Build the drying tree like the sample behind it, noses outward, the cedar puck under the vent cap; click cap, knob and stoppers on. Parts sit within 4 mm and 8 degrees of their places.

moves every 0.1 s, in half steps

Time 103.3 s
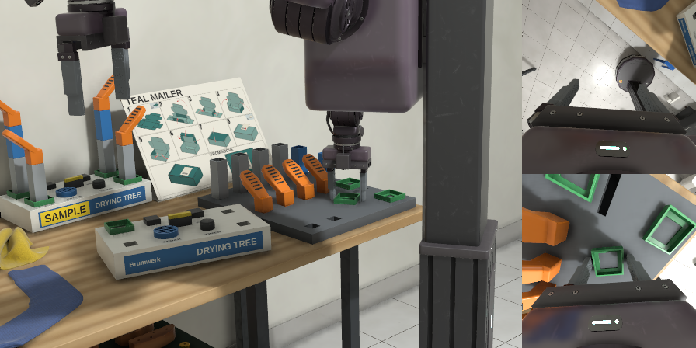C515 R546645722500600500594500467065e591516715 L443546527500600500534500594110e508462489

hold
hold
hold
R502498498500500500496
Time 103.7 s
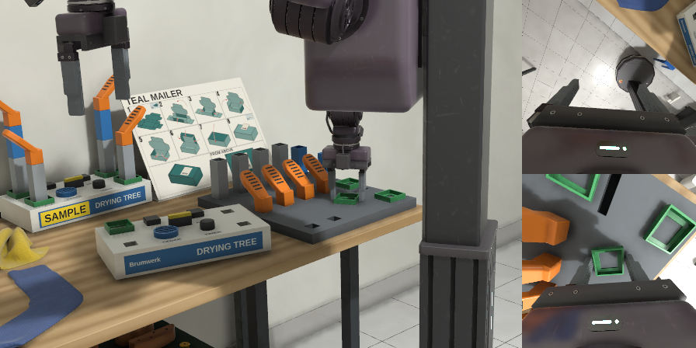C515 R546645722500600500594500467061e591516715 L443546527500600500534500594110e508462489

hold
R502498498500500500496
R500500498
R500500498500500500496
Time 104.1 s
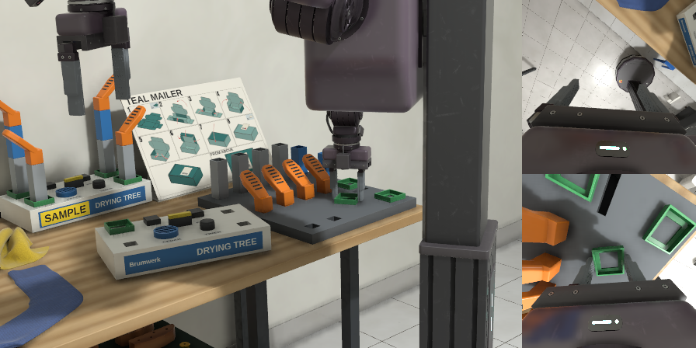C515 R546645722500600500594499467054e591516715 L443546527500600500534500594110e508462489

hold
R500496498500500500496
R495476493500498500505
R484454487500496500500
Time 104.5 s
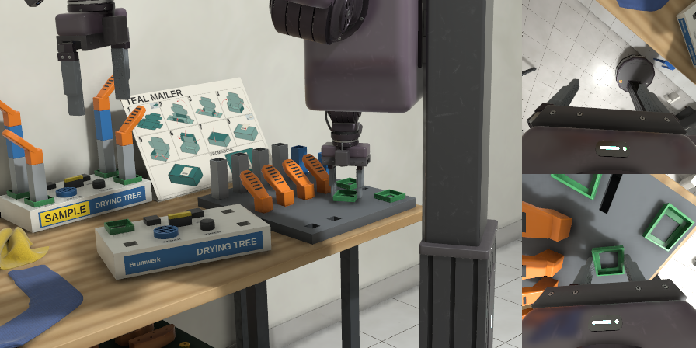C515 R545641721500600499595499468053e592515714 L443546527500600500534500594110e508462489

R461446469500492500500
R436448450500488500500
R423462440500486500500
R418476437500486500500
